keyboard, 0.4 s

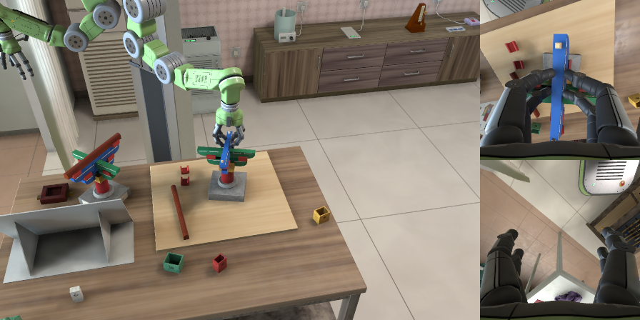R -963 920 1715, 0 100 0, 80 0 -60, 126, tips 18 -74 147, 18 74 147, -18 74 147, -18 -74 147. L -39 946 1244, -4 100 7, 100 5 -7, 11, tips 18 12 144, 18 -14 145, -18 -21 147, -18 12 142. Base. Camera 1937, 0 64 77, 100 0 0

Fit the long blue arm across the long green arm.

L> a2 r28 s14 k2 e1 l1 z22 thumb 0 11 2 index 0 -10 1 middle 0 -7 0 ring 0 11 3
